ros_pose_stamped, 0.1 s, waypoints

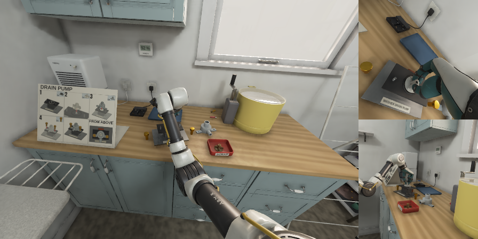R 631 -331 101, 0 0 -100, 94 -34 0, 6, tips 15 36 124, 24 58 125, 6 57 125, -10 43 56, -22 42 51. Base. Head -32 28. Camera 121 -52 504, 69 -46 -55, -53 -85 5
pose: {position: {x: 0.6309, y: -0.3309, z: 0.1007}, orientation: {x: -0.817, y: -0.577, z: -0.001, w: 0.001}}
gripper: {position: 0.0064}
thumb: {thumb_x: 0.0153, thumb_y: 0.0358, thumb_z: 0.1239}
index: {index_x: 0.0241, index_y: 0.0576, index_z: 0.1253}
middle: {middle_x: 0.0065, middle_y: 0.0568, middle_z: 0.1250}
ring: {ring_x: -0.0099, ring_y: 0.0427, ring_z: 0.0560}
little: {little_x: -0.0220, little_y: 0.0423, little_z: 0.0509}
base: {forward: 0.0000, left: 0.0000, turn_left: 0.000}
head: {pan: -0.557, tilt: 0.494}

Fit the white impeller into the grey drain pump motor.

pose: {position: {x: 0.6307, y: -0.3309, z: 0.0996}, orientation: {x: -0.817, y: -0.577, z: 0.000, w: -0.001}}
gripper: {position: 0.0113}
thumb: {thumb_x: 0.0152, thumb_y: 0.0322, thumb_z: 0.1240}
index: {index_x: 0.0244, index_y: 0.0615, index_z: 0.1253}
middle: {middle_x: 0.0066, middle_y: 0.0608, middle_z: 0.1248}
ring: {ring_x: -0.0101, ring_y: 0.0421, ring_z: 0.0559}
little: {little_x: -0.0216, little_y: 0.0419, little_z: 0.0511}
base: {forward: -0.0005, left: 0.0002, turn_left: -0.001}
head: {pan: -0.547, tilt: 0.496}
